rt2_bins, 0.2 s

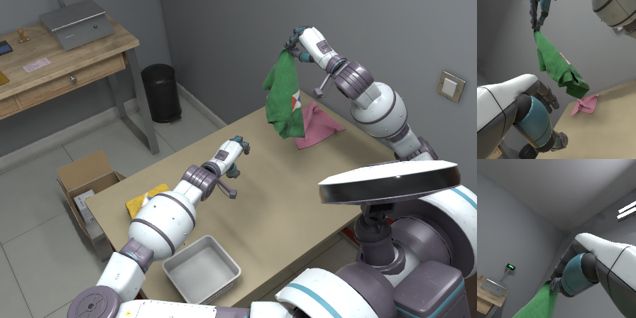R 717 -329 587, 88 -9 -46, 46 -4 89, 0, tips 20 46 154, 27 63 155, 6 59 153. L 695 -88 266, 25 -53 -81, -35 73 -58, 56, tips 21 -20 153, 30 -96 155, 6 -96 155. Base. Camera -140 536 1307, 57 -42 -70, -63 -77 -5

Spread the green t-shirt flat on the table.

0 129 132 133 128 125 129 255 128 128 128 128 128 128 128 128 128 128 130 129 128 128 128 136 128 128 128 128 128 128 128 128 128 128 128 128
